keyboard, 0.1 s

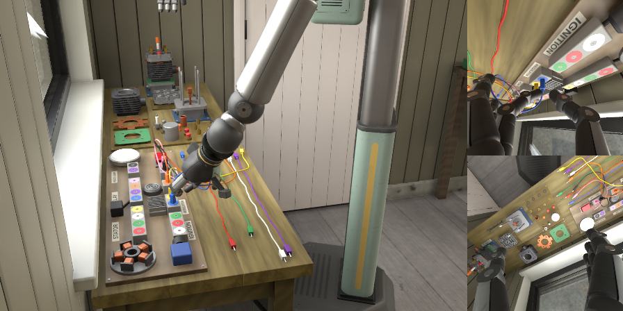R -187 231 1641, 0 100 0, -24 0 -97, 126, tips 0 -75 145, 23 74 147, 0 74 147, -23 74 147. L -125 586 1053, -44 79 42, -72 -3 -70, 10, tips 0 16 144, 23 -85 141, 0 -12 146, -23 -85 141. Base. Camera 686, 0 43 90, 100 1 0

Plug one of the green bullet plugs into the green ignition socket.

L> d4 r5 s5 k4 e3 l3 z3 thumb 0 1 0 index 0 -1 -1 ring 0 -4 -3
